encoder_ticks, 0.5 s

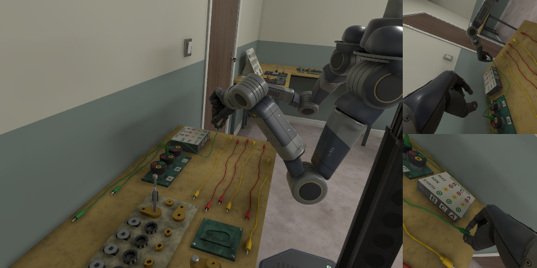R joints 56 42 -72 90 35 -63 12, 559 -229 866, 3 4 -100, 99 17 3, 0, tips 15 34 124, 16 55 126, 7 43 65, -10 41 58, -22 41 53. L joints 16 23 -3 115 56 -95 -71, 480 126 1038, 57 -19 -80, -15 94 -32, 8, tips 15 -30 125, 16 -64 126, 7 -44 74, -10 -40 66, -22 -39 59. Torso joints 601. Base. Camera 268 914 1333, 28 -87 -40, -94 -33 6
2686,2526,1226,3069,2442,1330,2185,0,15,34,124,16,55,126,7,43,65,-10,41,58,-22,41,53,2228,2314,2016,3360,2683,970,1240,8,15,-30,125,16,-64,126,7,-44,74,-10,-40,66,-22,-39,59,601,0,0,2048

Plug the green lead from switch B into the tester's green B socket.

2696,2557,1321,3074,2743,1291,2035,0,16,45,121,18,44,122,7,44,63,-10,42,56,-22,42,51,2159,2353,1974,3344,2620,1022,1310,9,14,-30,125,15,-63,126,6,-44,73,-10,-40,66,-22,-39,59,601,0,0,2048
